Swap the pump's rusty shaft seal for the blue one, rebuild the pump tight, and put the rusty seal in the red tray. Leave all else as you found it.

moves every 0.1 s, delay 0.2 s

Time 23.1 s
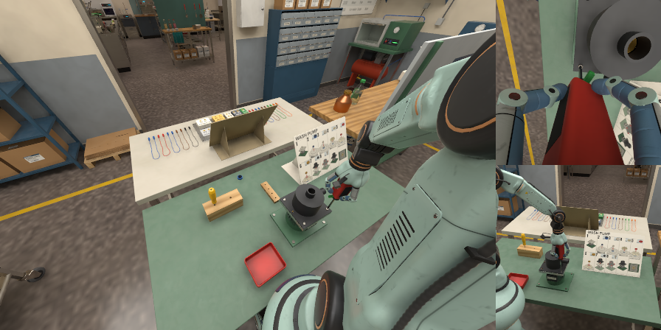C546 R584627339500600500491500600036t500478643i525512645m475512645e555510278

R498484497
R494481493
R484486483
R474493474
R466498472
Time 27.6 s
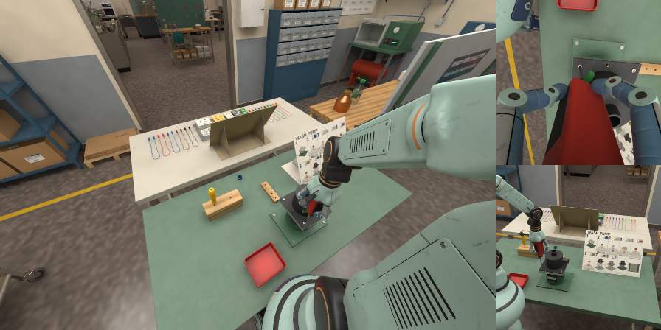C546 R556627323500600500492500600036t500477643i525511645m475511645e547507259

hold
hold
hold
R500505500
R499502500
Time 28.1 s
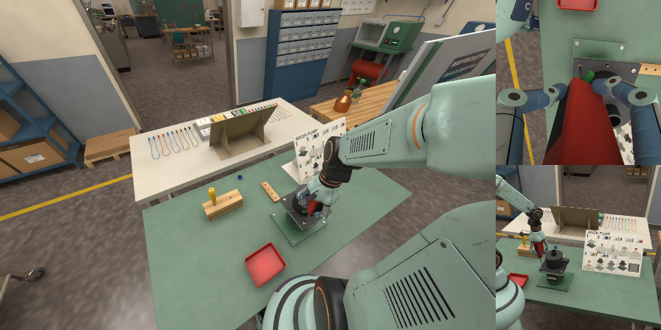C546 R556627323500600500492500600036t500477643i525511645m475511645e547507259

R499498499
R499492499
R498484502
R494481506
R483487515
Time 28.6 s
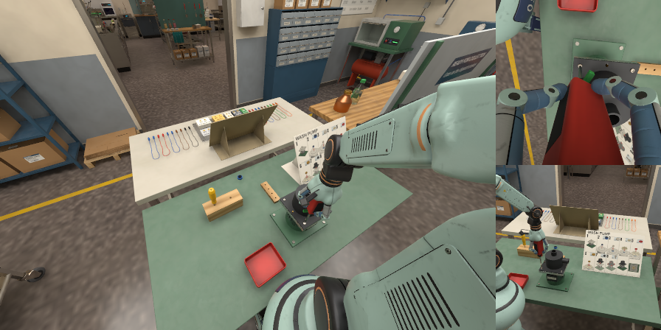C546 R556624322500600500492500600036t500477643i525512645m475511645e546507257

R473494527
R472499535
R476500540
R483502541
R489504539
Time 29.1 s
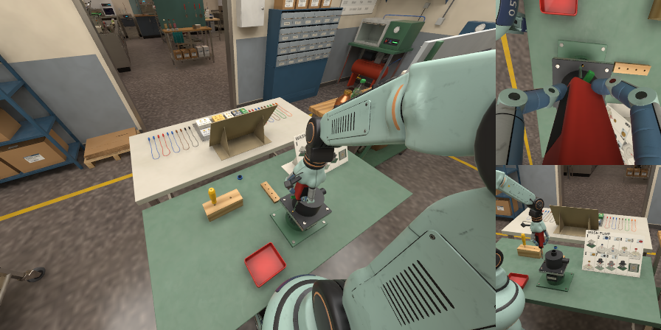C546 R545620335500600499491501600036t500477643i525512645m475511645e547507262

R494506528
R497508517
hold
R500501502
hold
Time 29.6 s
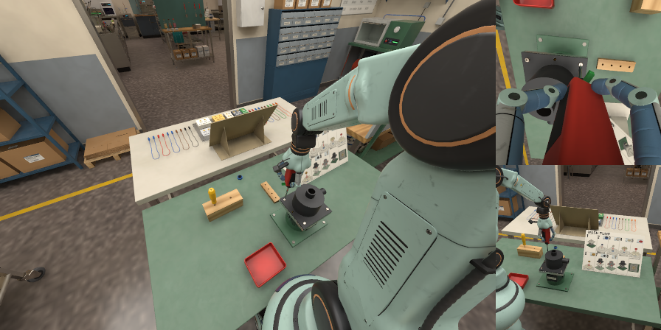C546 R540623350500600499491501600036t500477643i525512645m475511645e545510279

hold
R500501500
R501508499
R501515499
R501517500
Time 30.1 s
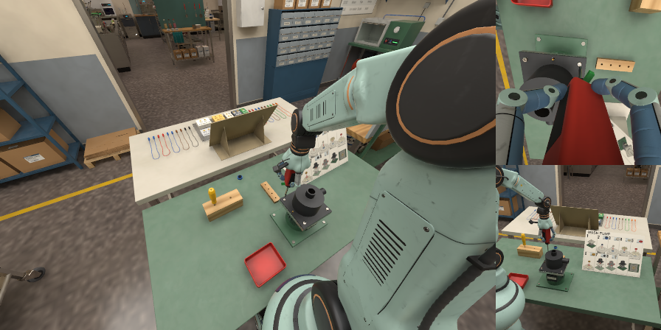C546 R540624350500600500491500600036t500477643i525512645m475511645e545511280

R500516500
R500514499
R500512500
R500510500
R500509500
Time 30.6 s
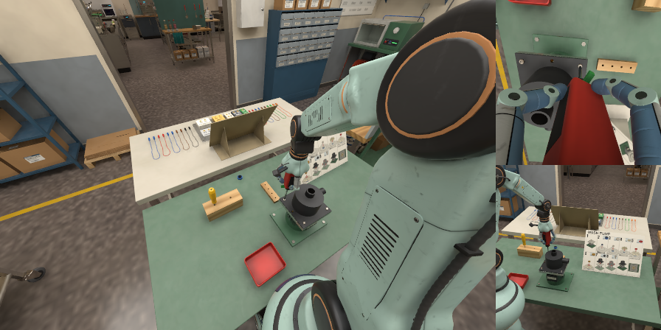C545 R541628351500600501491499600036t500477643i525511645m475511645e545511284

R500508500
hold
hold
hold
R499508500
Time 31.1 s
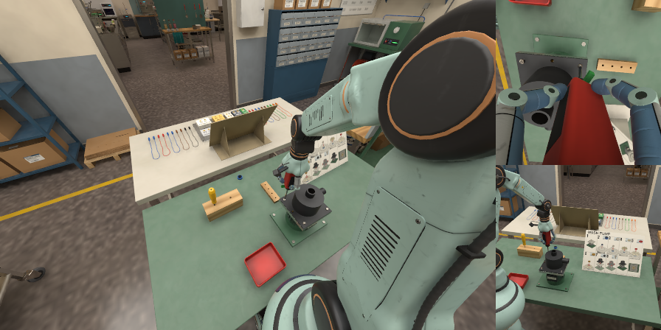C546 R541628351499600500491500600036t500477643i525511645m475511645e545511283

hold
hold
R500508500
hold
hold
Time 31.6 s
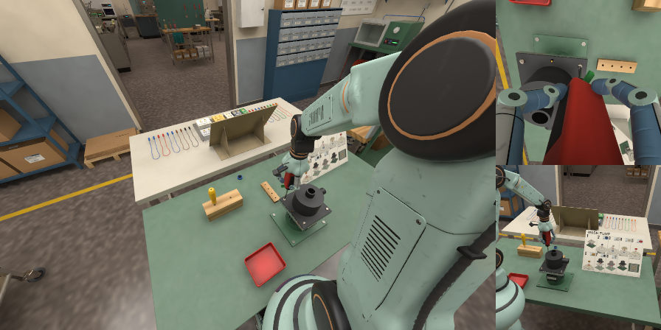C546 R541627351500600500492500600036t500477643i525511645m475511645e545511283

hold
R500508500
hold
hold
hold
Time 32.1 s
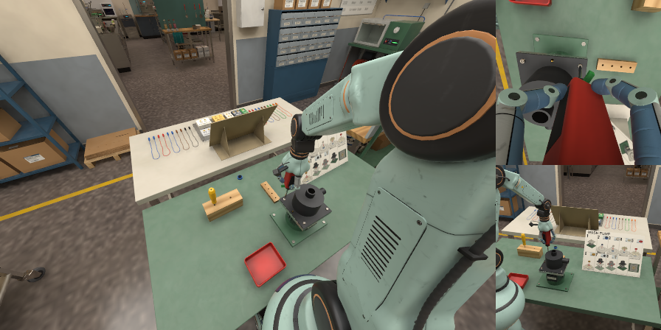C546 R541627350499600500491500600036t500477643i525511645m475511645e545511282

hold
R499508500
hold
hold
R500509500
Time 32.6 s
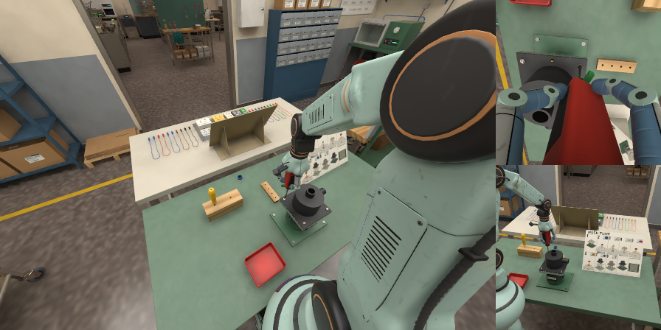C546 R541627351499600500492500600036t500477643i525511645m475511645e545511282

R500509500
R500507500
hold
hold
R500505500
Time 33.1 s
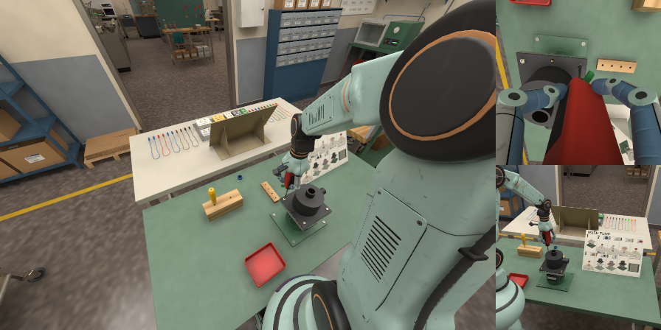C546 R541627351500600500491500600036t500477643i525511645m475511645e545511282

R500503500
R500498500
R498494500500498500500
R489496503500490500500
R477501506500480499500
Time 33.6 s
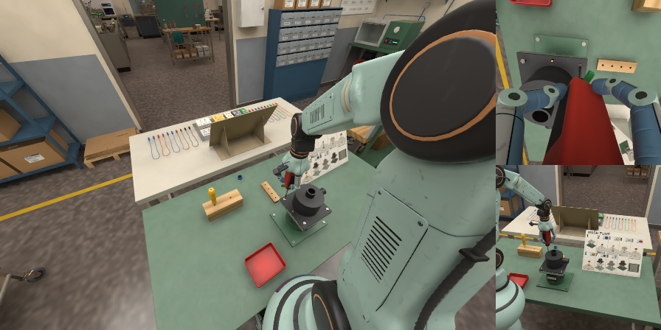C546 R541626350499600500491500600036t500477643i525512645m475511645e545511281

R463506510500468499500
R453509513500459500500
R448510514500455501500
R447510514500454501500
R447510514500453501500
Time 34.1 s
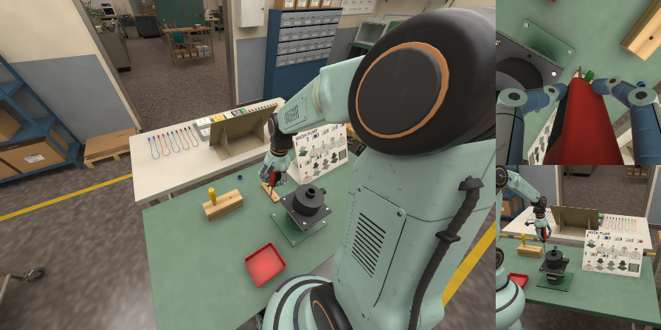C546 R523629355501600500441501581036t500477643i525512645m475511645e541513287

R446511515500452500500
R447510515500453500500
R447510514500453501500
R451509513500455501500
R458509511500459501500
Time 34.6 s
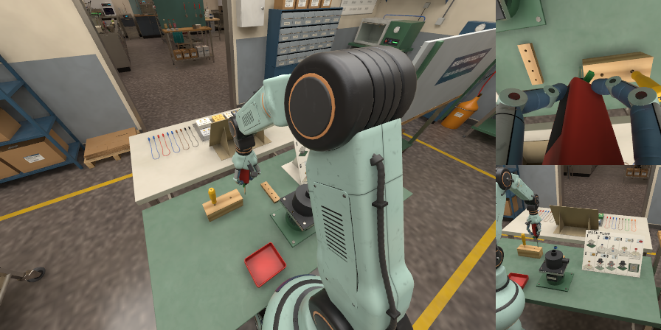C546 R494634362501600500400501505036t500477643i525512645m475511645e528521299

R473513507500470501500
R488515503501483501500
R497510501501493501500
hold
hold
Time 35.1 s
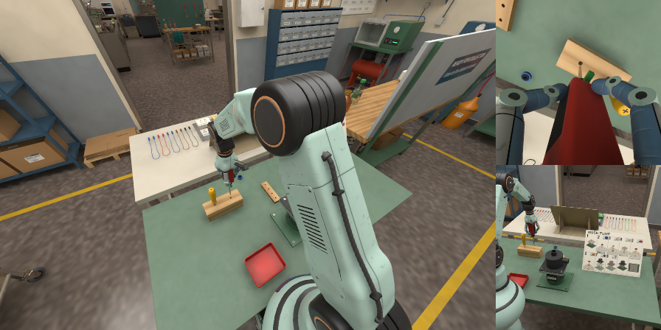C546 R478641366500600500413500451036t500477643i525512645m475511645e517530306

hold
R500507499
R500517499
R500524499
R500527499
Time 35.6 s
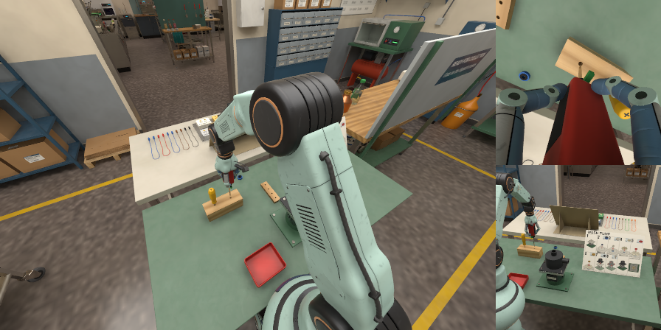C546 R478644366500600500413500451036t500477643i525512645m475511645e517530307

R500530499
R500529500
R500523500
R500516500
R500507499
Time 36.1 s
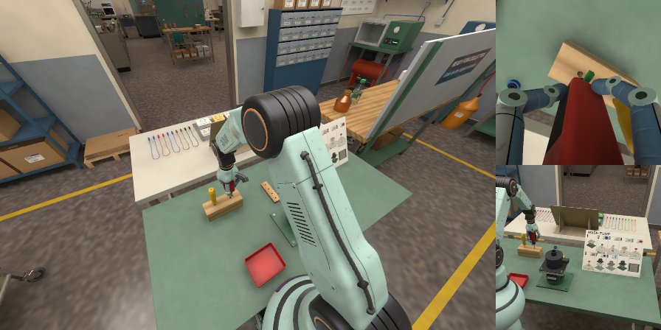C546 R478660366500600500413500451036t500477643i525512645m475511645e513537312

R501502499
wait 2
R500500500t500527484i461480472m539480472
Rt500510496i485492494m515492494
Rt500499500i501500500m499500500
Rt500497500i502501500m498501500
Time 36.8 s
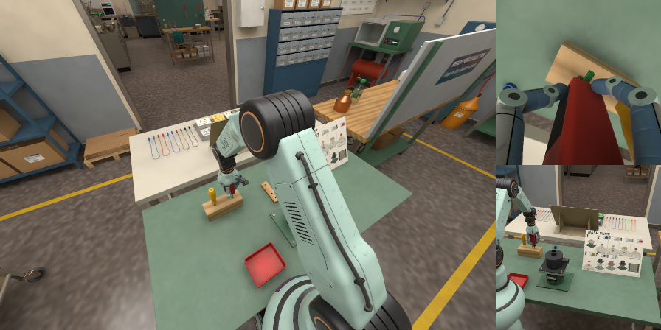C546 R478663366500600500413500451036t500477644i525512645m475511645e512539314

Rt500496500i503502500m497502500
R500500500t500481501i514510500m486510500
Rt500468502i525518500m475518500
Rt500461502i531520500m469520500
Rt500470501i527517500m473517500
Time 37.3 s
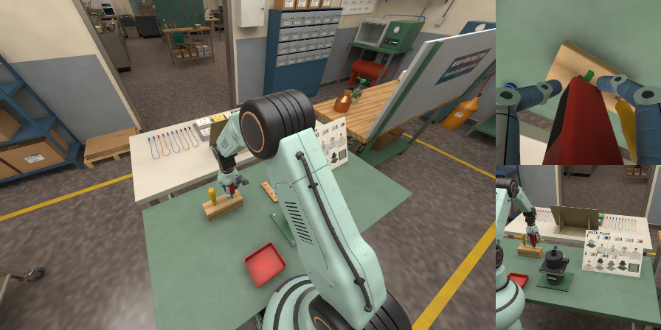C546 R478663366500600500413500451051t500469645i531515646m469515646e512539314

Rt500481500
Rt500490500
Rm498502500
Rt500498500i501501500
hold
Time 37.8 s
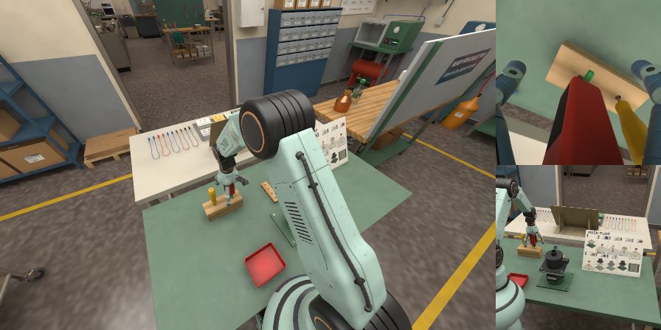C546 R478663366500600500413500451136t500424647i566538647m434538647e512539314

hold
hold
R500498500
R500487500
R500475500
R500464500
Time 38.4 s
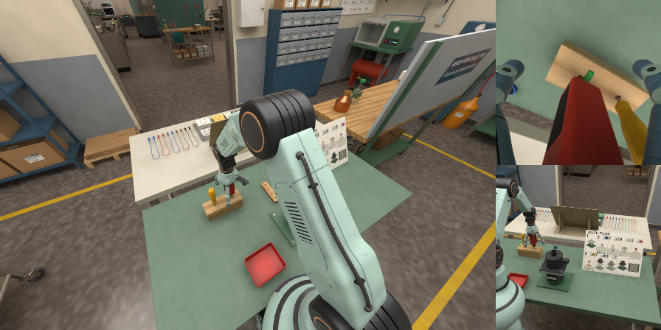C546 R478662366500600500413500451138t500423647i567539647m434538647e512539314

R500458500
R500455500
R503457499499501500500
R516464496499504500500
R531472492500507500500
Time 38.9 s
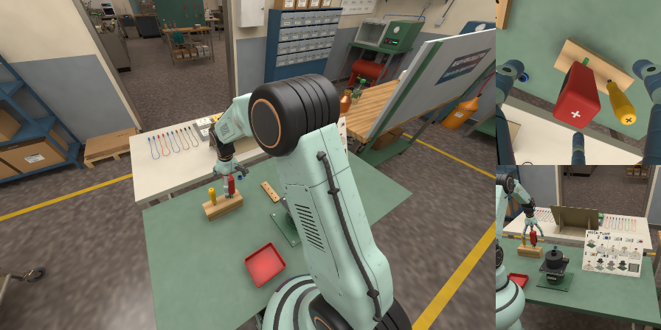C546 R478643366500600501413500451138t500423647i567538647m434538647e517530306

R547483488500509500500
R558492485499509499500
R563496485499509499500
R564497484499509499500
R563497484500510499500
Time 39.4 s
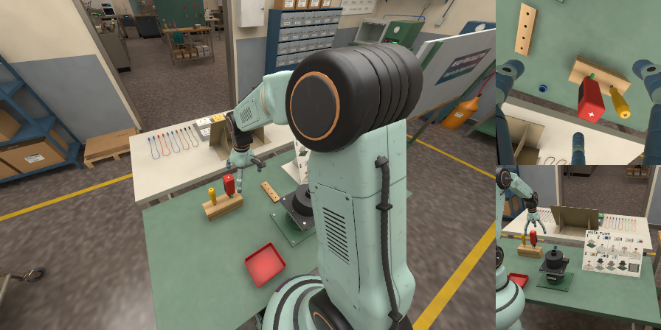C546 R497630361499600500407500463138t500423647i567539647m434538647e529519296

R563496484500510499500
R563496484500509499500
R563497484499509499500
R564497484499509499500
R561499484500509499500
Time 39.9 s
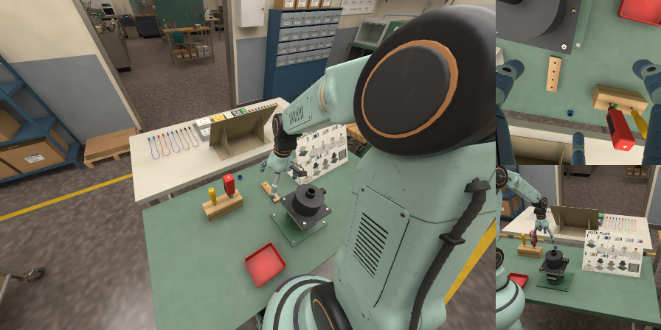C546 R531628353499600501402499480138t500423647i567539647m434538647e543512285

R551512487500510499500
R538526491499510499500
R521532496499507498500
R507532499500504498500
R500527500
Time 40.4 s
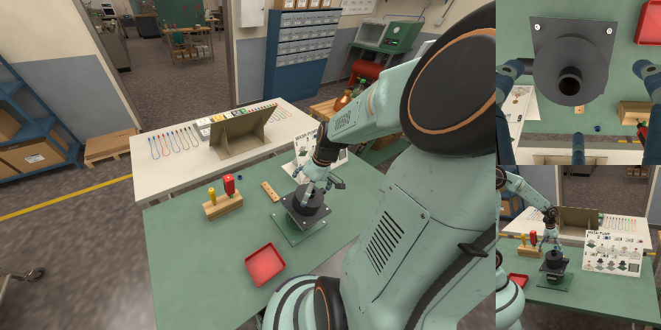C546 R560632346499600500400499498138t500423647i567539647m434538647e550511283

R499521500
R500512500
hold
hold
hold
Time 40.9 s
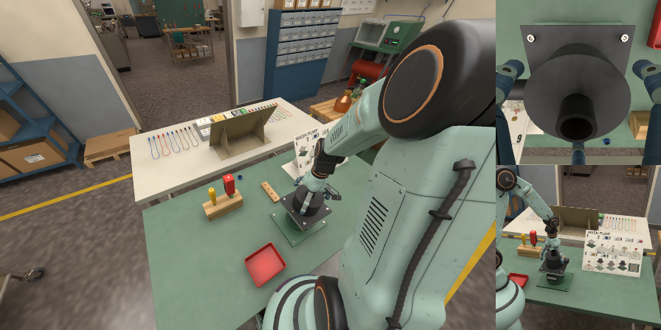C546 R562645345500600500400500501138t500423647i567539647m434538647e552515292

Rt500513500i490494500m510494500
hold
Ri490494500m509495500
Rt500505500i491495500m509495500
Rt500503500i496498500m503498500
Rt500494500i500501500m499500500
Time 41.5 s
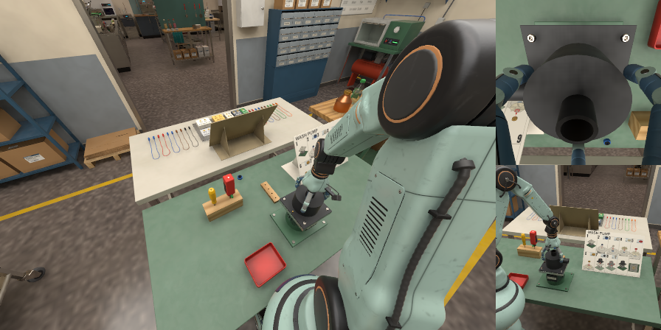C546 R562645345500600500400500501115t500435647i557533647m443533647e552515292

Rt500504501i486492500m513492500
Rt500518501i470483497m529483497
Rt500530499i459477492m541477492
hold
hold
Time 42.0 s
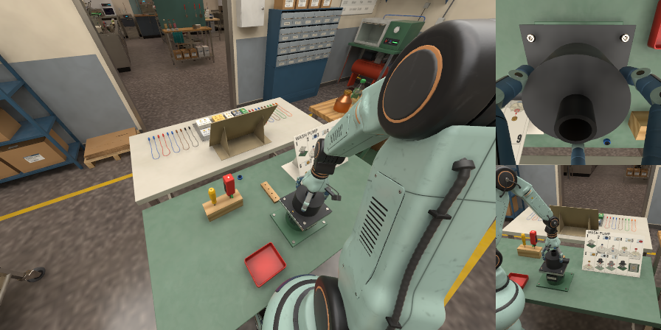C546 R562645345500600500400500501107t500436647i552529647m447530647e552515292

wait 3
R500496500
R500490500
R500480500
R500470500
R500462500
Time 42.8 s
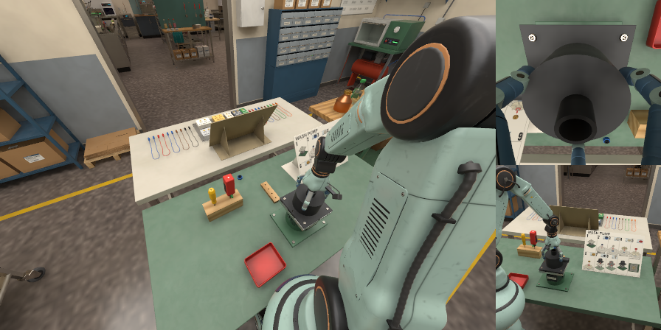C546 R562643345500600500400500501106t500437647i552529647m448530647e551514290

R501457500
R509459502
R524468508
R540482514
R553497518
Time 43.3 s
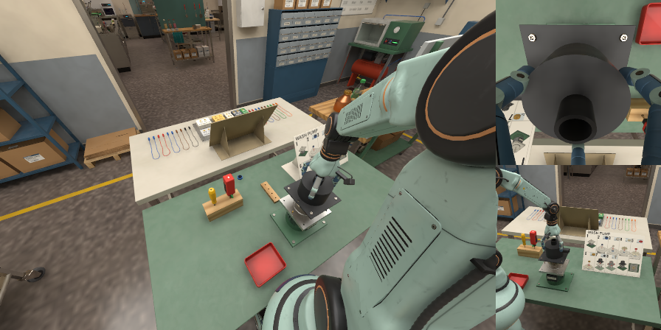C546 R565623346500600500400500501106t500437647i552529647m448530647e550510278

R560506520
R561508521
R559512520
R558520519500500499500
R550532517
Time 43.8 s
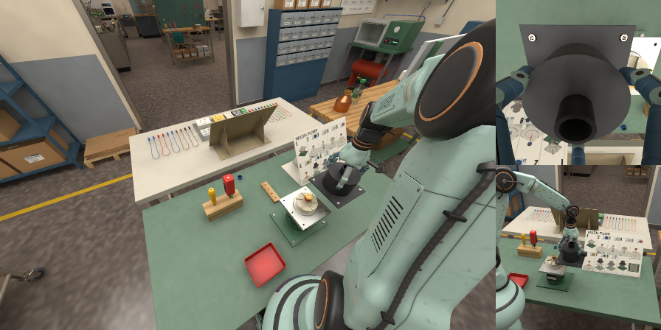C546 R594622357499600500400499501106t500437647i552529647m448530647e559514289

R540544514
R527554510
R514561505
R505563502
R501563501
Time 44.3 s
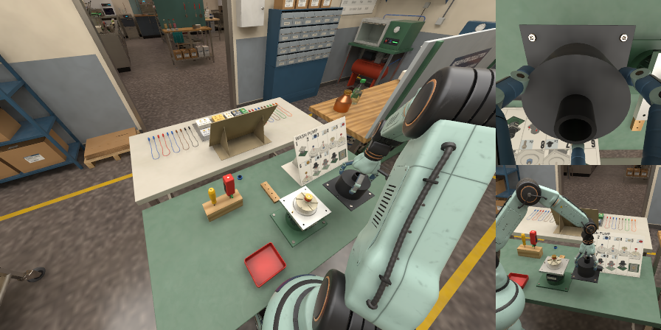C546 R615645364499600499400499501106t500437647i552529647m447530647e576528306

R499559500
R498550499
R498537499
R499523500
R499512500
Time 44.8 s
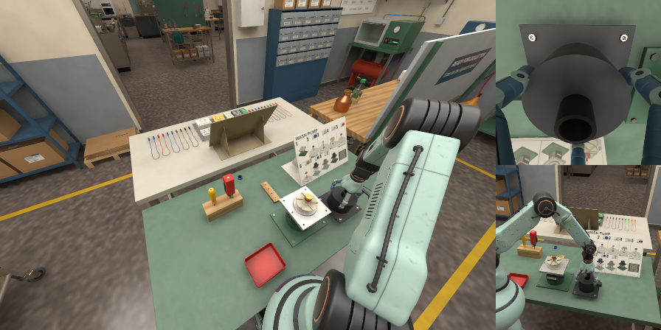C546 R616676365500600499400500501106t500437647i552529647m447530647e584544319

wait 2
R500500500i461480492
hold
R500501500t500514501i479489499m521489499
Rt500499500i500499500m500500501
Rt500498500i502501500m498501500
Rt500496500i503502500m497502500
Rt500491499i509505500m492505499
Rt500491499i511507500m490506500
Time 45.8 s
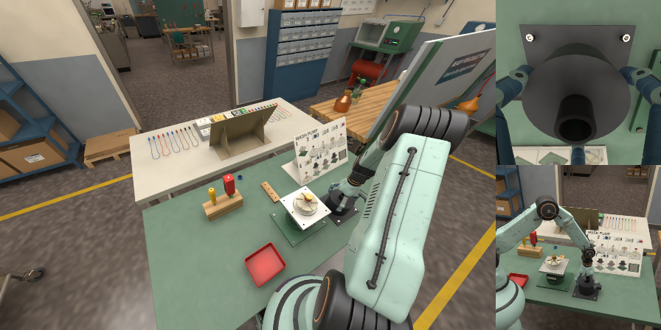C546 R616680365500600500400500501110t500435647i553530647m446531647e586548322

Rt500495500i508505500m493504500
Rt500499500
hold
hold
R500494500
R500484500
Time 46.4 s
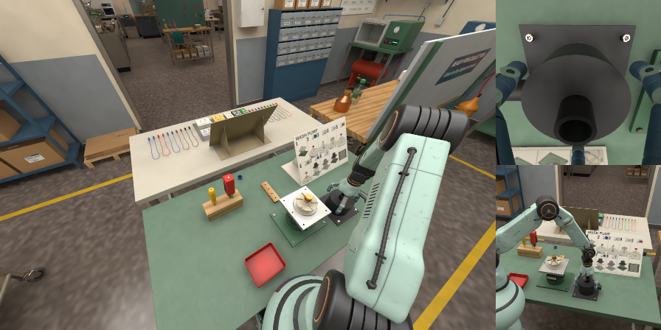C546 R616680365500600500400500501132t500426647i564537647m436537647e586548322

R500473500
R500465499
R500465500
R500472500
R500483500
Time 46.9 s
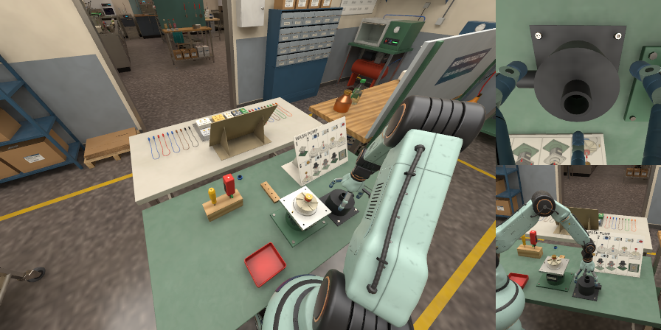C546 R616670365500600500400500501132t500426647i564537647m436537647e583542318

R500493500
hold
hold
R499488500500509500500t500508500i495497500m505497500
R495475498500521500500t500514500i490494500m510494500
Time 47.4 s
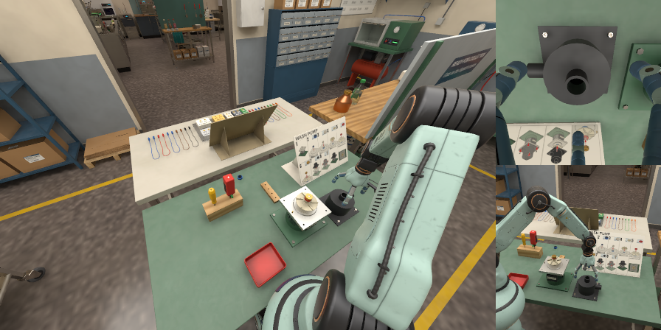C546 R616661365500600500400500501132t500426647i564537647m436537647e581537314

R485468495500533500500i490495500m510494500
R475470492500542500500i490495500m510495500
R472479490500547500500t500503500i490495500m510495500
R472487491500549500500t500503500i490494500m510494500
R467489489500550501500t500505500i491494500m510494500
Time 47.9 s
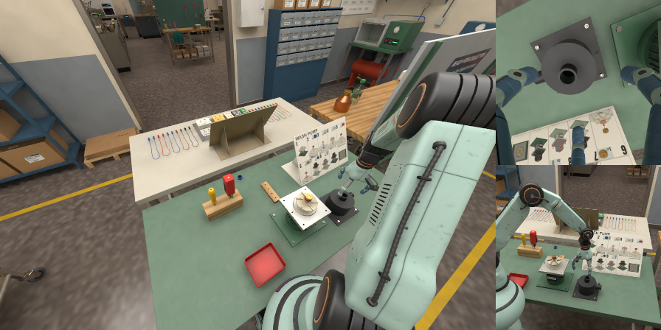C546 R610650363500600500411500545106t500440647i553531647m447530647e575529308

R459487486501551501500t500507500i490494500m510494500
R455486485501551501500t500508500i490494500m510494500
R454486485500551501500t500508500i490494500m510494500
R455486485500551501500t500509500i495497500m505498500
R455486485500550501500t500511500i495497500m504498500
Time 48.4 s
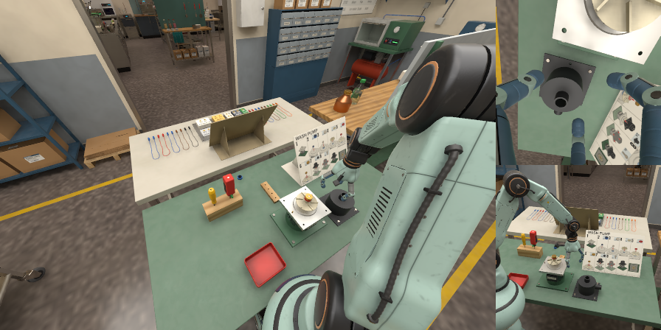C546 R590642356501600501484499599078t500448647i539522647m462522647e564520299

R456487485500550501500t500508500i499499500m501500500
R458489486500550501500t500506499i489493497m511493497
R469502490500546501500t500504500i499499500m501499500
R482515494500539501500t500511497i488493496m512493496
R493521498500525501500t500502500i504503501m496502501
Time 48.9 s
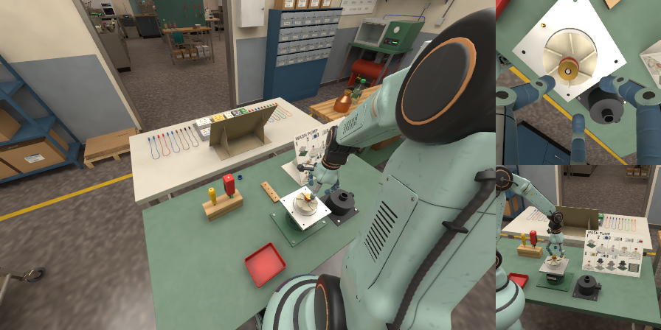C546 R567635347501600501571499571057t500461647i531517647m469518646e552513286

R498518500500510501500i504503501
R499511500
Rm497502501
hold
hold
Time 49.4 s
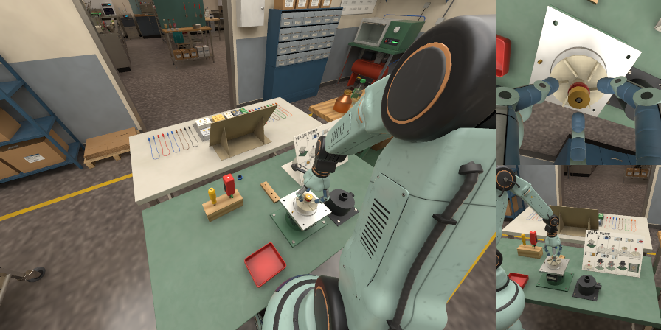C546 R562643345500600500592500538054t500465646i530517647m470517646e551514290

Rt500505500i495497500m505497500
R500500500500499500500t500511500i490494500m511494500
Rt500511500i489494500m511494500
R500500500500499500500t500511500i489494500m511494500
R500500500500498500500t500504500i498499499m502499499
R500500500500497500500t500508497i489493495m511493495
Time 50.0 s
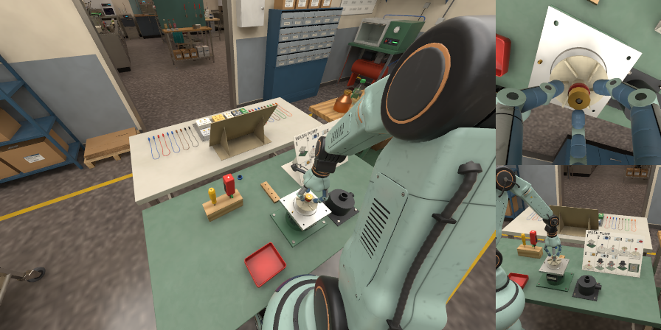C546 R562643345500600500592500539037t500474646i523513647m477513647e551514290

R500500500500497500500t500518491i477486486m524486486
R500500500500495500500t500527484i467481475m534480474
R500500500500490500500t500520490i473485482m529484481
R500499500500482500500t500518491i476488485m526486483
R501499499500466500500t500517491m527486483
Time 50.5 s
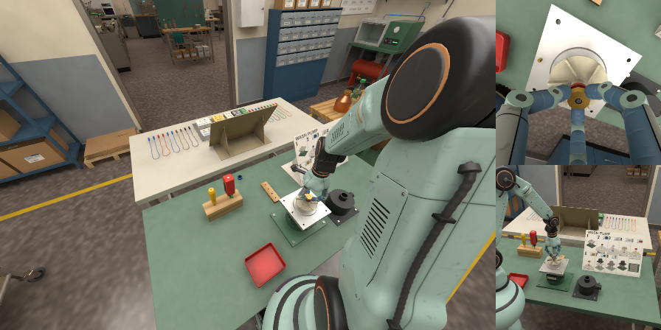C546 R562644345500600500589500545020t500482644i515508645m483509645e551514290

R501499499500452500500
R501499500499446500500t500519490i474487483m528486481
R501500500499445500500t500522488i471485480m531484478
R501500500500445500500t500525486i468484476m534482474
R501499500500445500500t500526484i467483474m535481472
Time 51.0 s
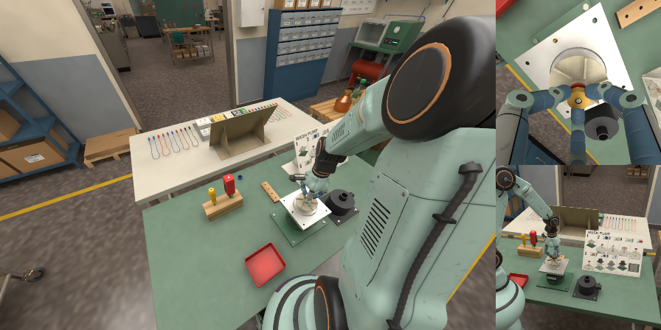C546 R562643345500600500542500591020t500482645i515508645m483509645e552514291

R501499501500445500500
R501499501500445500500i466484474
R500499501500445500500
R500499501500445499500
R500499501500445499500
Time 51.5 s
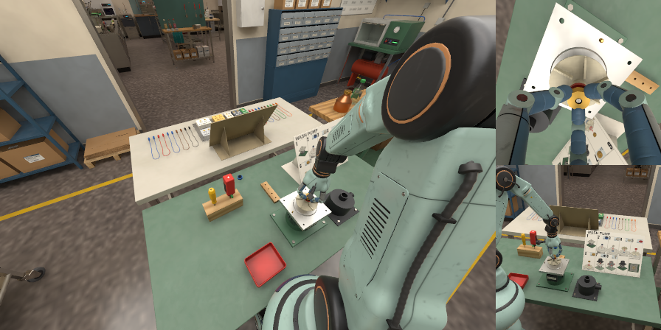C546 R562643345500600500443500582019t500483644i516507645m484509645e552514291

R500499501500444500500
R500499501499445500500
R499499501500445500500
R499499501500445500500
R499499500500445500500
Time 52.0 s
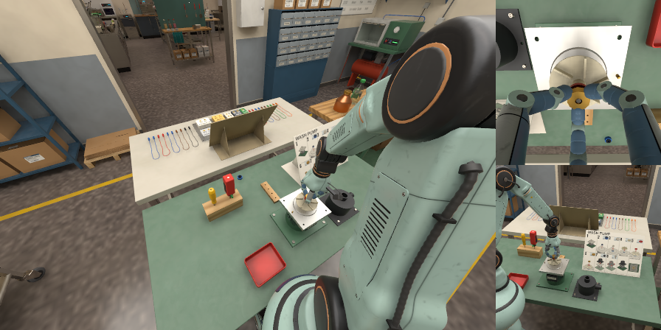C546 R562643345500600500400500493019t500483644i515507645m484509645e552514291

R499499500500446500500
R499499500500449500500
R499499500500468499500i466485474
R499499499500488499500
hold
